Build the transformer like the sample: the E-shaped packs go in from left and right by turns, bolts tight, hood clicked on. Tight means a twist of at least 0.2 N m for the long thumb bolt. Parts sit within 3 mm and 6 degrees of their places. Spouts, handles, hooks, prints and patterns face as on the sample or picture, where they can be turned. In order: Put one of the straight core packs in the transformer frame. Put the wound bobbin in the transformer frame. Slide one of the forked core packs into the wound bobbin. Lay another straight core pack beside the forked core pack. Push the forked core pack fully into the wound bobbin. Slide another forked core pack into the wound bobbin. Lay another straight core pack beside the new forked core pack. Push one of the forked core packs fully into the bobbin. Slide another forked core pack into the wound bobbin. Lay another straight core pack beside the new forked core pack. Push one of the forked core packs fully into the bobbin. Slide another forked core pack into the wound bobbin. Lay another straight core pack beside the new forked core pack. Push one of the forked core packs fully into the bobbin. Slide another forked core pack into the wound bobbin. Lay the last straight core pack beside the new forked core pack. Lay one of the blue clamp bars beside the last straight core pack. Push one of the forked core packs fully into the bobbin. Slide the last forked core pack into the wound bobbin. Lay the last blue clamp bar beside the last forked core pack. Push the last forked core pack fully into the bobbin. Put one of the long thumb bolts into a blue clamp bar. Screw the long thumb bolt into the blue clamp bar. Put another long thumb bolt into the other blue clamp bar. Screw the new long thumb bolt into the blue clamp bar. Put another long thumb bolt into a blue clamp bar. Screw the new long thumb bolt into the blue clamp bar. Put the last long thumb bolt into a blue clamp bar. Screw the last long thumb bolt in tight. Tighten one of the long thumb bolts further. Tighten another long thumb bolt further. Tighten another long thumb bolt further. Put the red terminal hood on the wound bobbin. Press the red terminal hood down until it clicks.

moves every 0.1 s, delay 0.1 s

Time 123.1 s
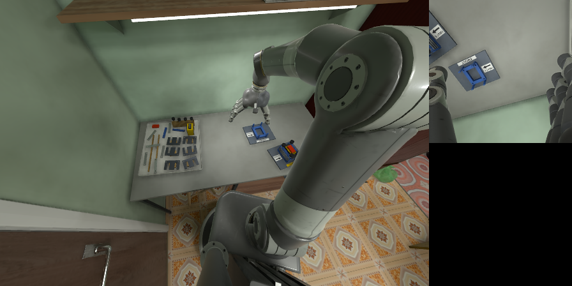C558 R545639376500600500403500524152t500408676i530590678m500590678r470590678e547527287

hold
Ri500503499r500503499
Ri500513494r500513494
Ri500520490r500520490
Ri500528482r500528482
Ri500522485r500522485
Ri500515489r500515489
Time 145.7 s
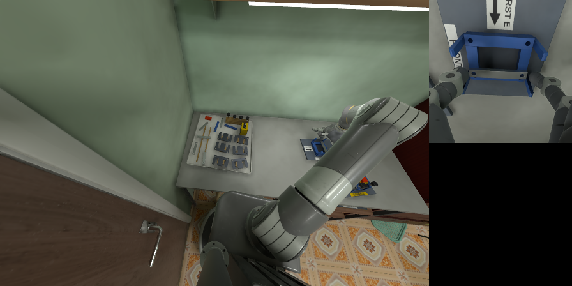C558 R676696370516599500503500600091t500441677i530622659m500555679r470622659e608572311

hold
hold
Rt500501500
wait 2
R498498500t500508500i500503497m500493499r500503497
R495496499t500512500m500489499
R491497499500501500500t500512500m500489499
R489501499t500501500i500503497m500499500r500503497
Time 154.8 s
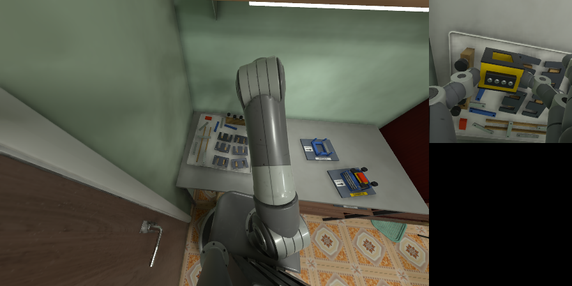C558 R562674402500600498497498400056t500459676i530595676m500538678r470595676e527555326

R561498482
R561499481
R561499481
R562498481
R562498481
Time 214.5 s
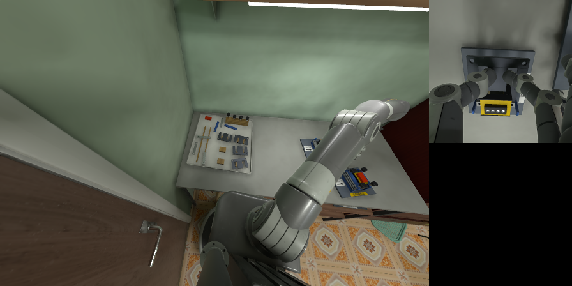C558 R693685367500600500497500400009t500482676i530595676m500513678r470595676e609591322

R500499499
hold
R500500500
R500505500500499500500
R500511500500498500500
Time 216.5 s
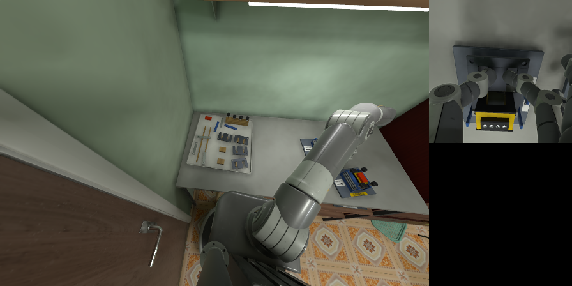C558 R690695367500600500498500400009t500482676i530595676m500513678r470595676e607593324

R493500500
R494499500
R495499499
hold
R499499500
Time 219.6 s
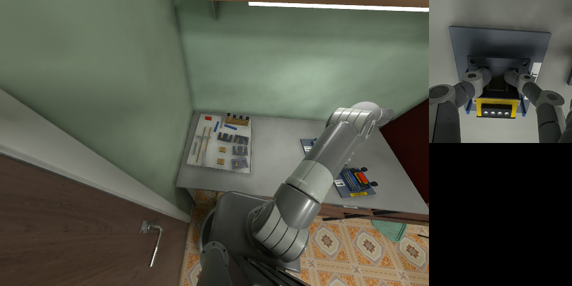C558 R683695367492600501498500400019t500474676i530622659m500516678r470623658e607591324

R512497498500502497500m500511500
R521501500500503495500m500509500r500501499
R522504501500503495500m500501500r500505496
R517507501500502496500m500497501r500505496
R509509500500501497500r500502498
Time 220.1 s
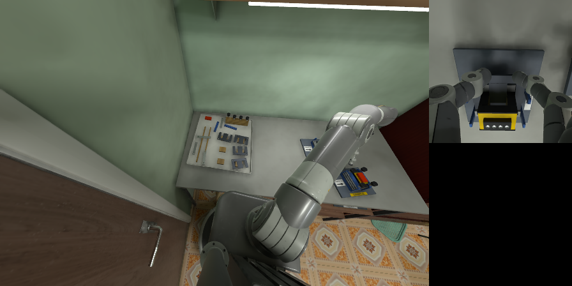C558 R692695367498600500494500400030t500474676i530624657m500527678r470624658e609595323

R501511500m500497500
R494508500
R490503500r500503498
R490499501
R491499501r500502498
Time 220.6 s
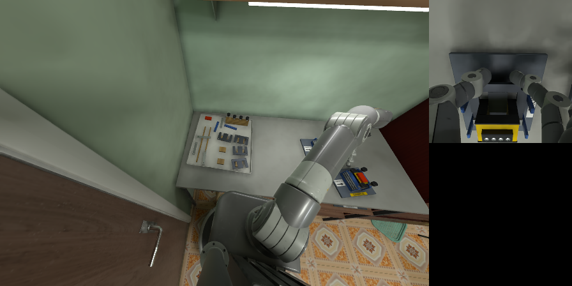C558 R690699367500600500493500400027t500474676i530624657m500524678r470623658e608596324

R495500500
hold
hold
hold
R504493500t500492500m500508500
R507484500t500483500m500517500
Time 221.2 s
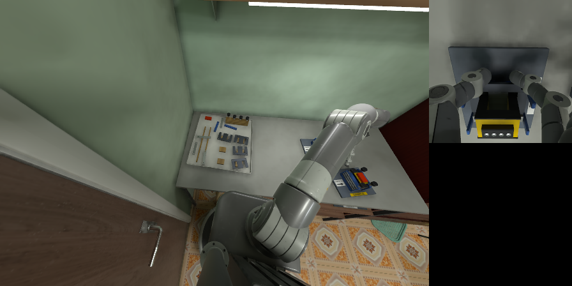C558 R689699367500600500493500400027t500474676i530624657m500524678r470625657e607594325

R505471500t500477500m500523500
R499462500
R489463501500498500500
R479472502499495500500
R464484505499492500500
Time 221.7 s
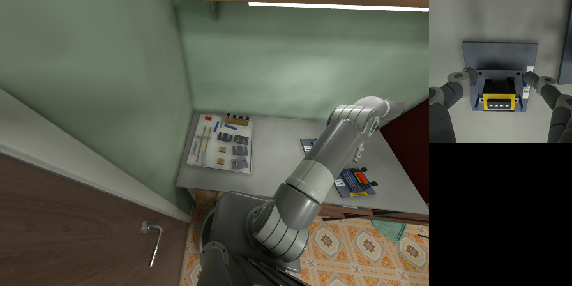C558 R689683368501600501494501400071t500452676i530624657m500547678r470625657e604585324

R450494507500489501500
R440498508500488501500
R437499507499487500500
R436500508499486500500t500499500
R436500508499486500500
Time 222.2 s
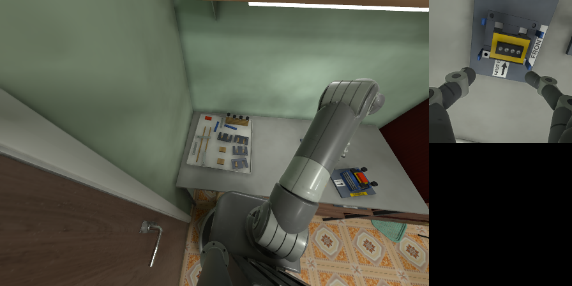C558 R661679371501600501515501401074t500450676i530624657m500548678r470625657e584566326

R436500508499486501500
R436500508499486501500e469478492
R436500508499487501500
R437500508499487500500
R437500508500487500500
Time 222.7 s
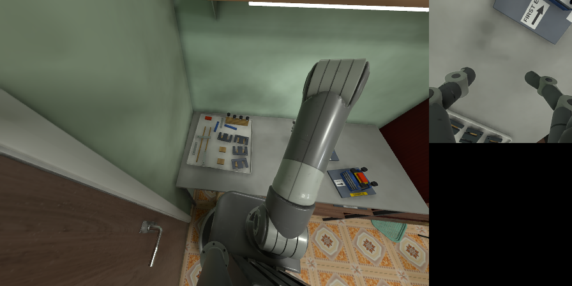C558 R625679376500600500541500409075t500450676i530624657m500548678r470625657e565552322

R436500508500486501500
R437499508499486501500
R437500508499487500500
R436500508500487500500
R436500508500486501500
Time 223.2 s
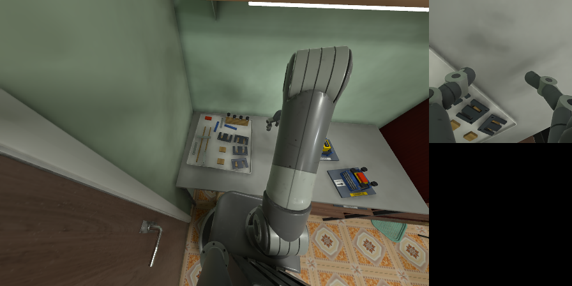C558 R589679380501600500563499423075t500450676i530624657m500548678r470625657e548545318

R438500508500486501500
R438500509500487500500
R437500508500487500500
R436500507500486501500
R437500508500486501500
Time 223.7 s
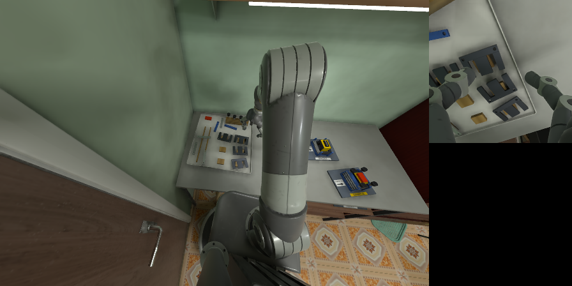C558 R554679385501600500581500442075t500450676i530624657m500548678r470625657e534543315

R437500508500487500500
R436500508500486500500
R436500508500486501500
R437500508500487501500e482509503
R437500508500487500500
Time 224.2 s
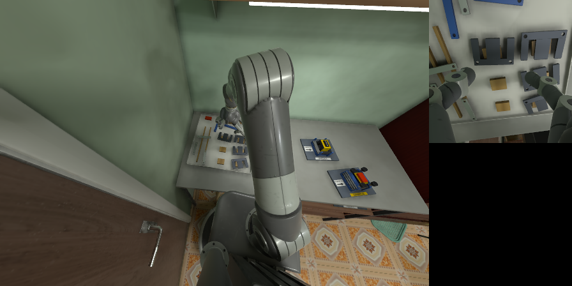C558 R518679390500600500594500466075t500450676i530624657m500548678r470625657e521546314

R440500507500487500500
R444502507500488501500
R457509505500490501500
R472517504500493501500
R485520502
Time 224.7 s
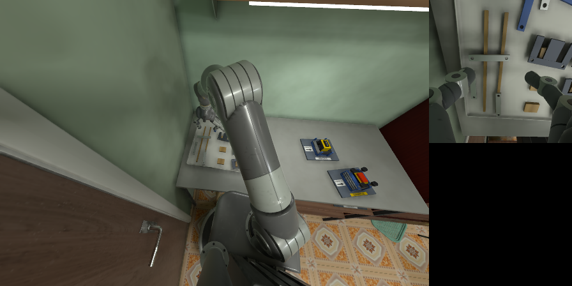C558 R487680394501600500599499489075t500450676i530624657m500548678r470625657e509553317

R495518501
R500510500501500500500
hold
hold
hold
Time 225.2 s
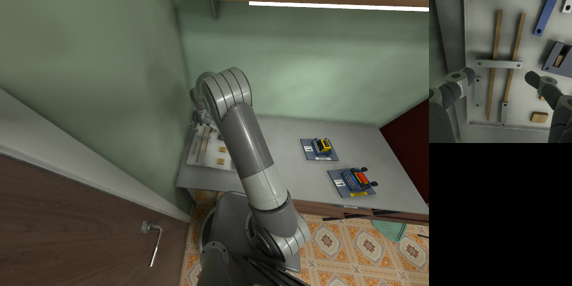C558 R483688394501600500600499492075t500450676i530624657m500548678r470625657e506558320

R501507500
R501515500
R501522500
R501524500
R501520499
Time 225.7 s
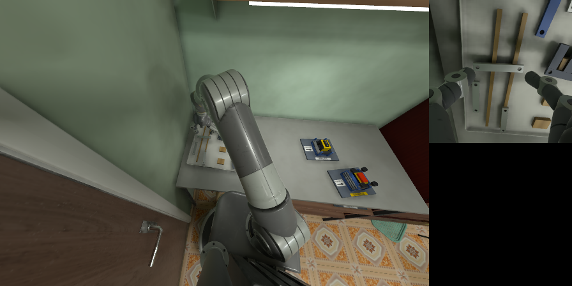C558 R483693394500600500600500492075t500450676i530624657m500548678r470625657e505561322

R501513500
R501506500
hold
hold
hold
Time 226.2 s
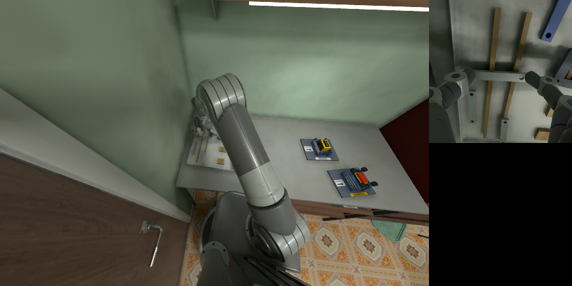C558 R483700394500600500600500491075t500450676i530624657m500548678r470625657e504564324

R500498500
R500496499
R500499499500501500500
R500503500
hold
hold
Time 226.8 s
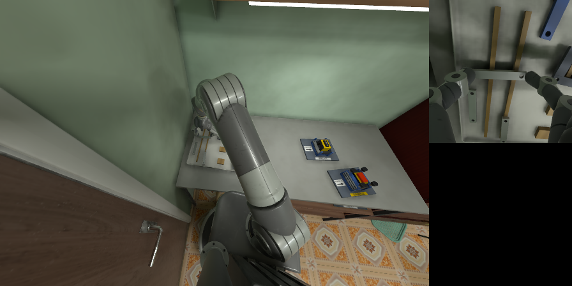C558 R483700394500600500600500491075t500450676i530624657m500548678r470625657e504564324

hold
hold
Rt500504500m500496500
Rt500505500m500495500
hold
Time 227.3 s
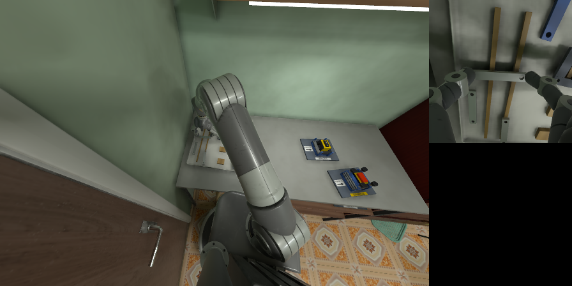C558 R483700394500600500600500491074t500450676i530624657m500547678r470625657e504564324

Rt500501500m500499500
Rt500514498i500497503m500479496r500496503
Rt500526494i500493506m500461489r500493506
Rt500529492m500457486r500493506
R500501500t500526494i500492506m500462489r500492506
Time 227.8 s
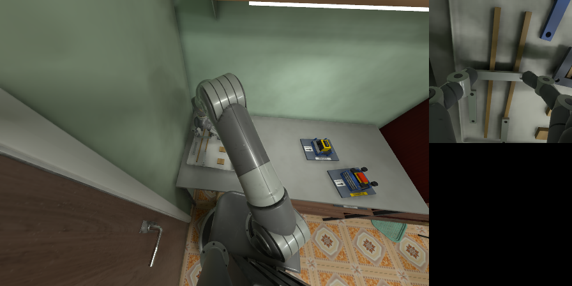C558 R483700394500600500600500491067t500453676i530620661m500543678r470620661e504564324

Rt500524495i500492506m500465491r500492506
Rt500522496i500492506m500468492r500492506
R501500500t500520496i500492505m500470492r500492505
R501497500t500519496i500492505m500471493r500492505
R500494500i500492505m500472493r500492505
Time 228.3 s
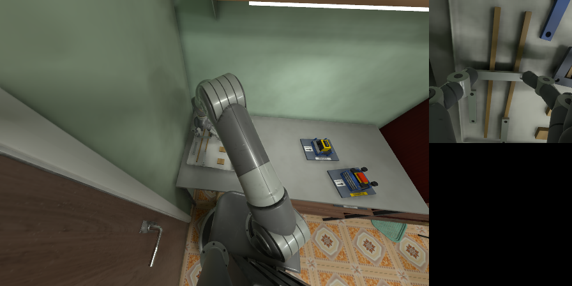C558 R483700394501600500600499491067t500454676i530609669m500544678r470608669e504564324

R500494500t500518497i500492505m500473494r500492505
Ri500492504r500493504
hold
Rt500517497m500474494
R500499500i500496501r500498501
R500494500i500497501
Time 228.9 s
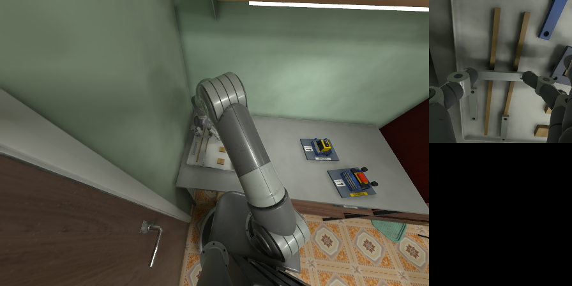C558 R483698394500600500600500491067t500454676i530597675m500544678r470599675e505563323

R501487500
R504475499500501501500
R508466499500502501500
R516467498500503500500
R524472496499505499500
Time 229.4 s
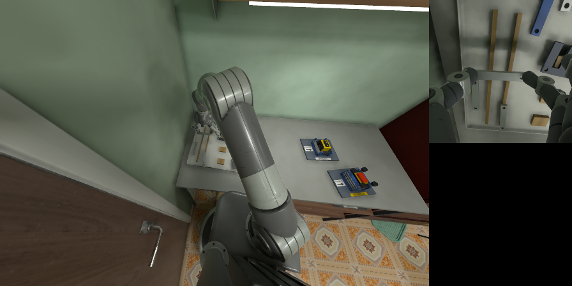C558 R485688394499600500599501489067t500454676i530594676m500544678r470598676e507557320

R535481495499508500500
R546489494500510500500
R557495493500511500500
R561498492499513500500
R564500492499514500500
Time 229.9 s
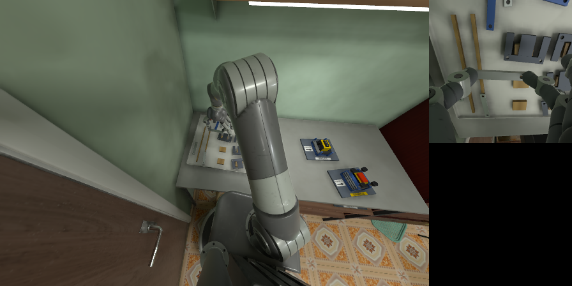C558 R507679391500600501596501473067t500454676i530594676m500544678r470597676e517547314

R564500492500513500500
R564500492500513499500
R563500491499514499500
R563500492499514499500
R564500492500513500500e527498503
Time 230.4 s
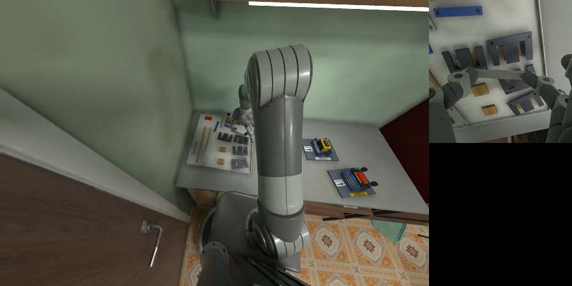C558 R542679386500600500586500449067t500454676i530594676m500544678r470597676e530543314

R564500491500513500500e528499503
R564500491500513499500
R563500492500513499500
R563499492500514500500
R564499492500514500500
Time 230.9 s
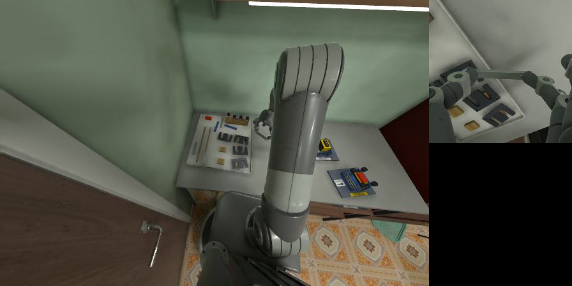C558 R578679381500600500570500429067t500454676i530594676m500544678r470597676e545544316

R564500491500514499500
R563500492500513499500
R564500492500513499500
R564500491500514500500
R564500491500514500500
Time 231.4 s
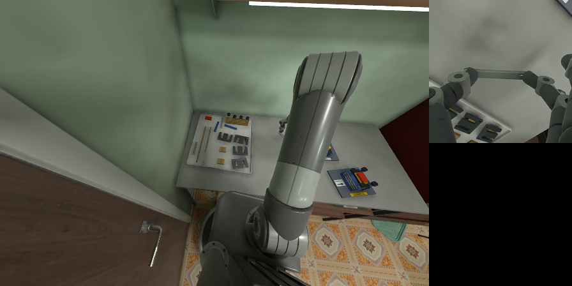C558 R614679376500600500549500413067t500454676i530594676m500544678r470597676e559549321

R563500492501513499500
R564500492501513499500
R564500492500514499500
R564500492500514500500
R562500492501513500500
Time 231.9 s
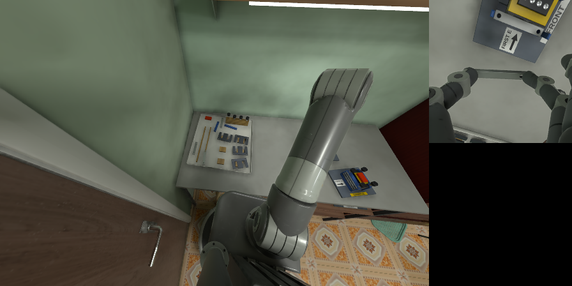C558 R650679372500600499523499403067t500454676i530594676m500544678r470597676e578561325

R560500491501512499500
R553500492500511499500
R543501495500509499500
R530506497501507499500
R519510497501504499500
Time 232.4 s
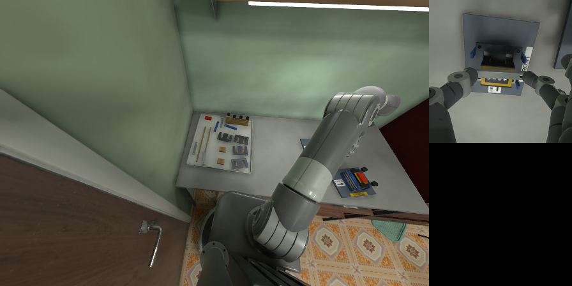C558 R680679367499600499501499400067t500454676i530594676m500544678r470597676e598578325

R510512499501502499500
R504512500
R500507500
R499502500
hold
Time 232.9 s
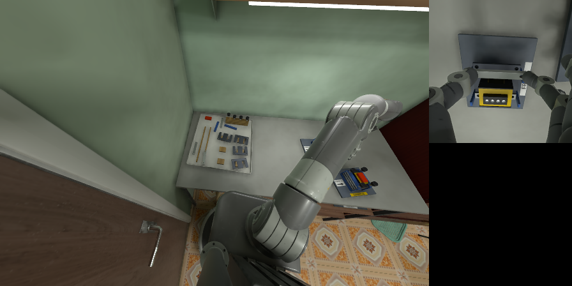C558 R686685366500600500497500400067t500454676i530594676m500544678r470597676e603584324

hold
R501508501500502500500
R502517502500504500500
R501520502500503500500
R499516501
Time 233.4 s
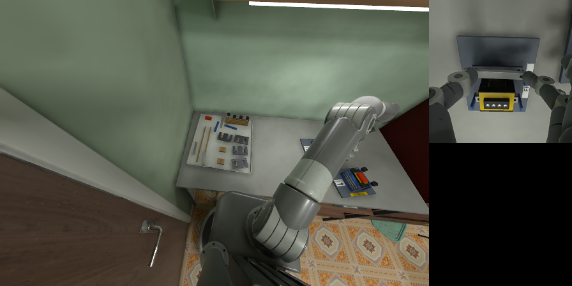C558 R687689367500600500494500400067t500454676i530594676m500544678r470597676e603587325

R496508500500501500500
R495503500
R497501499
R498501499
R499500498t500494501i500530481m500513503r500527481
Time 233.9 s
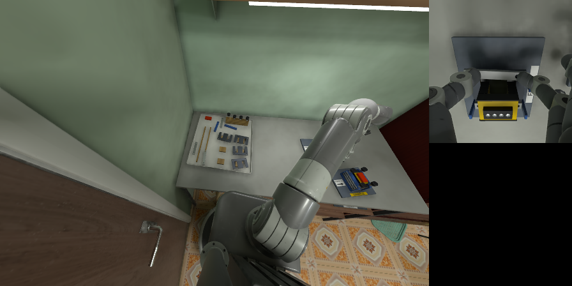C558 R685693367500600500492500400041t500463674i530594676m500527675r470597676e603588326

R500500498t500486503i500525486m500521505r500525483
R500500499500499500500t500485502i500521486r500521485
Rt500488502i500509492m500509501r500509493
Rt500491501i500506495
R500500500
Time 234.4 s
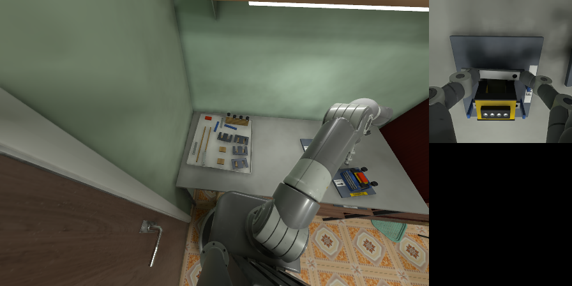C558 R685693367500600500493500400061t500456676i530620660m500540678r470623658e603588326

hold
Rt500498500
Rt500501500
hold
R500500502t500495499m500507500
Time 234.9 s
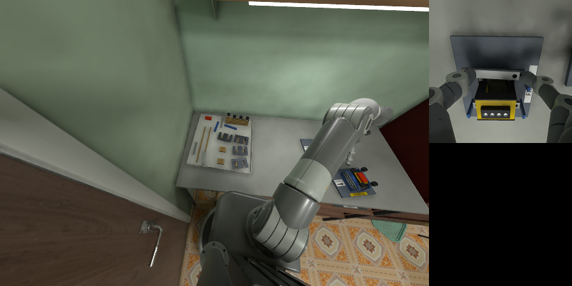C558 R685693367500600500493500400068t500451676i530625657m500542678r470625657e603588326

R500498505
R500498508
R500501507t500501500m500502500
R500505504
hold
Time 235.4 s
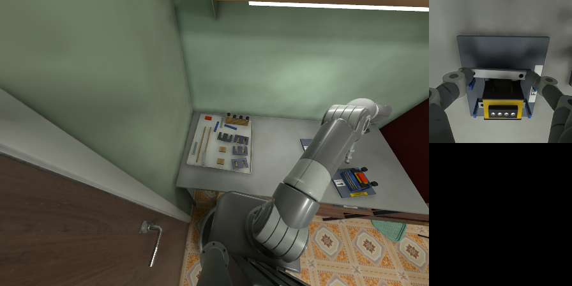C558 R685693369500600500493500400078t500447676i530625657m500548678r470625657e603590326

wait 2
Rt500502500m500498500
Rt500505500m500495500
hold
Rt500505500m500495500
Rt500502500m500498500
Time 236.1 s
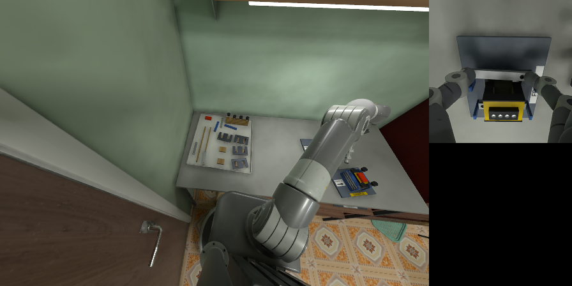C558 R685694370500600500493500400072t500451676i530625657m500546678r470625657e603590327

Rt500516497i500497502m500476495r500498502
Rt500529493i500494505m500457487r500494505
Rt500532492i500492506m500453484r500491508
Rt500529493i500492506m500458487r500492507
Rt500526494i500492506m500462489r500492506
Rt500524495i500492505m500464490r500492506
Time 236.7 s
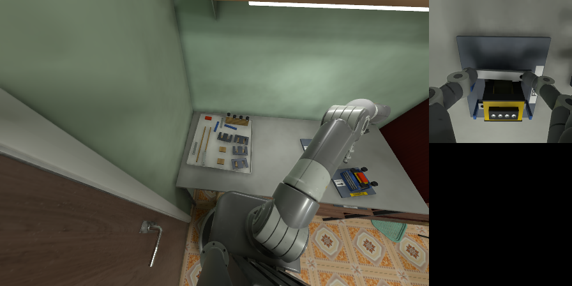C558 R685694370500600500493500400067t500453676i530617663m500544678r470617664e603590327

R500498500t500522495i500492505m500466491r500494504
R500494500t500522496i500492505m500468492
R500494500t500521496i500492505m500469492
R500497500i500492505r500502499
Rt500520497i500492504m500470493
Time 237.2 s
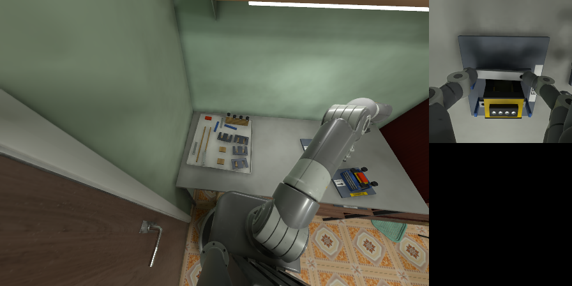C558 R685692370500600500493500400067t500453676i530605671m500544678r470605672e603589326

Ri500492504
R500499500
R502497500t500519496m500471493
R506495500
R506496499t500518497m500472494
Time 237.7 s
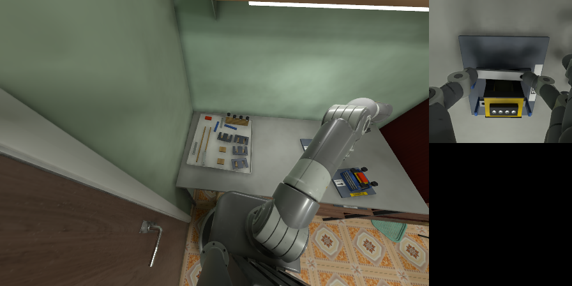C558 R686691370500600500493500400067t500454676i530596676m500544678r470607671e603589326

hold
Rm500473494
Rt500517497
Rm500474494
R499501498t500516497
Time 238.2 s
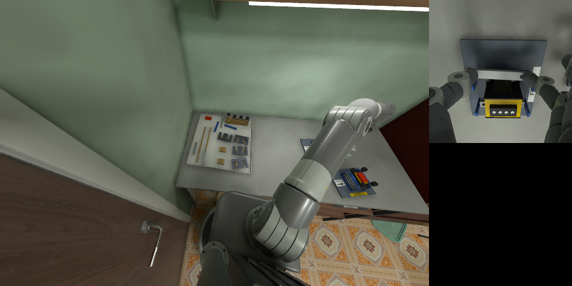C558 R687691369500600500493500400067t500454676i530595676m500544678r470607671e604590326

R497502494
R497505494
R497507497
R496506499
R496503500
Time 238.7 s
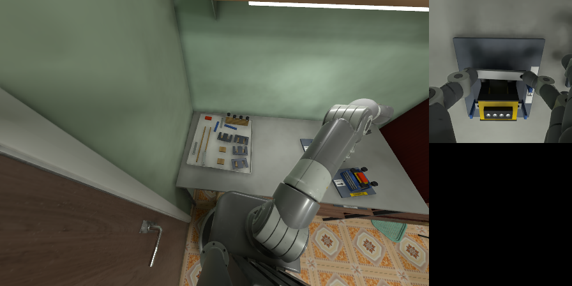C558 R686693368500600500493500400067t500454676i530595676m500544678r470607671e603589326

R497499500
R498500499
R499500498
R499500497
hold
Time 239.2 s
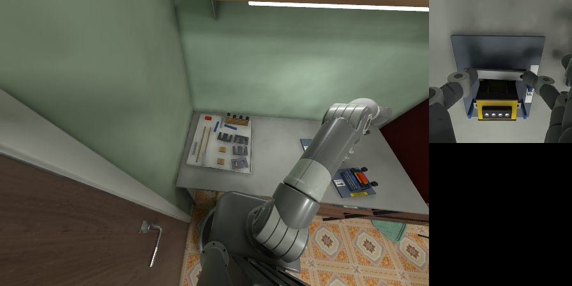C558 R685693367500600500493500400067t500454676i530595676m500544678r470607671e603588326

R499500499500499500500
R499500499500498500500
R499500499500497500500
R499500500
R499500501
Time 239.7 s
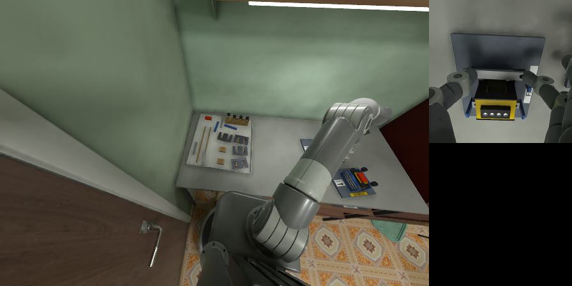C558 R685693367500600500496500400067t500453676i530595676m500543678r470607671e602587326

R499500501500499500500
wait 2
Rt500486500i500511495m500511500r500508494
Rt500477499i500520488m500518500
Rt500469497i500520488m500521500r500508494
Rt500468494i500519486m500512499r500508494
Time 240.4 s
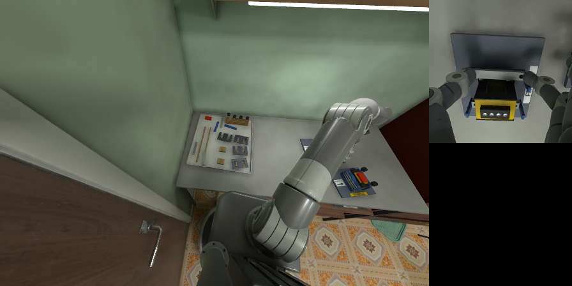C558 R685693367500600500496500400079t500447676i530604672m500549678r470609670e603588326

Rt500480495i500515488m500497499r500508494
Rt500506501m500492500r500508494
Rt500519503m500493500r500508494
Rt500521504r500508493
Rt500514502m500498500r500508493
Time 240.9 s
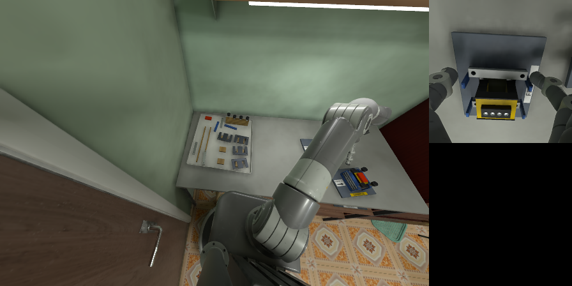C558 R684694367500600500497500400103t500429674i530626656m500555678r470617664e603588326

Rt500511501
Rt500519499r500507494
Rt500525497
R499500499t500500501i500499501m500496500r500500499
R501497500t500500501m500495500
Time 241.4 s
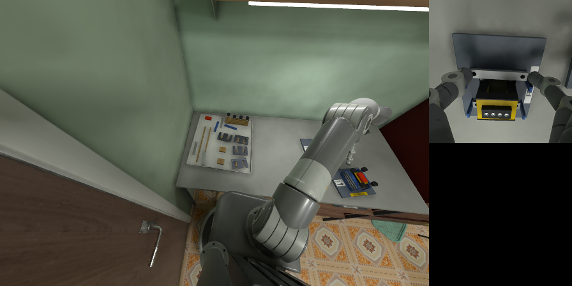C558 R685693367500600500497500400079t500450675i530626655m500553678r470625656e603588326

R505495500499500500500t500498501m500495500
R511499502498501500500t500503500i500499501
R516505502498502500500t500512499i500496504m500486499r500499502
R510514501t500501500i500499500m500498500r500501500
R501518500t500499500
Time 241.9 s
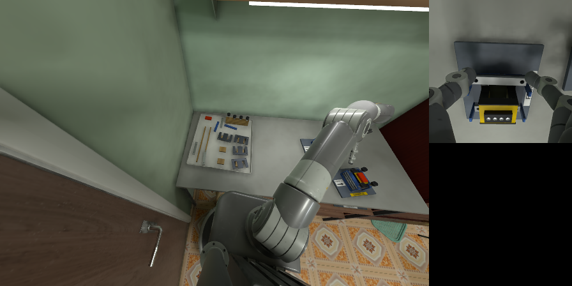C558 R689693368500600498495498400070t500453676i530625657m500546678r470624657e606593325

R495512500i500502498
R494504501
R494500501
R494500500
R494500500
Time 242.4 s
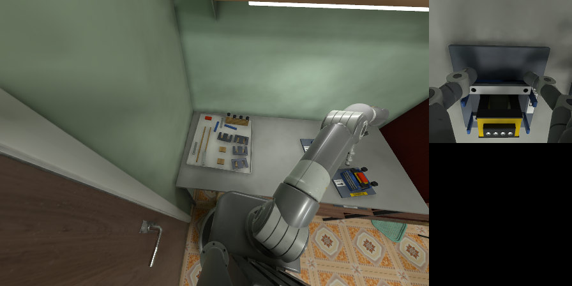C558 R688698368500600498495498400070t500452676i530625656m500546678r470624657e606595326

R495500500
hold
hold
hold
R503493499t500508500m500492500
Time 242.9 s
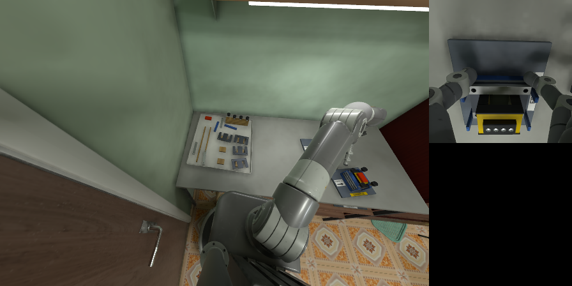C558 R686698368500600498495498400070t500452676i530625656m500546678r470624657e604593327

R507485499t500512500m500488500
R505471500t500512500m500488500
R500462500t500512500m500488500
R490463499500497500500t500512500m500488500
R480471497500493500500t500512500m500488500
